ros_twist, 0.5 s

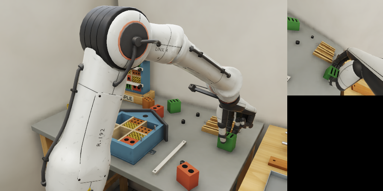R 696 14 878, 0 0 -100, 100 6 0, 35, tips 21 37 176, 34 92 178, 9 94 177, -14 57 89, -30 56 80. Base. Camera -73 -354 1384, 63 67 -39, 73 -69 -2

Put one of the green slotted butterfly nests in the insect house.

twist: {linear: {x: -0.043, y: 0.062, z: 0.153}, angular: {x: 0.00, y: 0.00, z: 0.04}}
gripper: {position: 0.020}
thumb: {thumb_x: 0.000, thumb_y: 0.000, thumb_z: 0.000}
index: {index_x: 0.000, index_y: 0.000, index_z: 0.000}
middle: {middle_x: 0.000, middle_y: 0.000, middle_z: 0.000}
ring: {ring_x: 0.000, ring_y: 0.003, ring_z: -0.011}
little: {little_x: -0.002, little_y: 0.003, little_z: -0.008}
cmd_vel: {linear: {x: 0.000, y: 0.000}, angular: {z: 0.000}}
